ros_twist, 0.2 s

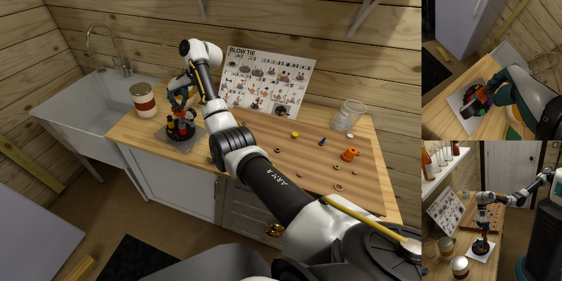R 651 -126 1101, 1 4 -100, 50 87 4, 2, tips 15 39 124, 25 55 125, 5 56 125, -10 43 56, -22 42 51. Base. Head -21 48. Camera 67 -32 1548, 62 -24 -75, -36 -93 0

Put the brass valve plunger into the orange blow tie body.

twist: {linear: {x: 0.001, y: 0.003, z: -0.013}, angular: {x: 0.00, y: 0.00, z: 0.00}}
gripper: {position: 0.000}
thumb: {thumb_x: 0.000, thumb_y: 0.000, thumb_z: 0.000}
index: {index_x: 0.000, index_y: 0.000, index_z: 0.000}
middle: {middle_x: 0.000, middle_y: 0.000, middle_z: 0.000}
ring: {ring_x: 0.000, ring_y: 0.000, ring_z: 0.000}
little: {little_x: 0.000, little_y: 0.000, little_z: 0.000}
cmd_vel: {linear: {x: 0.000, y: 0.000}, angular: {z: 0.00}}
head: {pan: 0.00, tilt: 0.00}
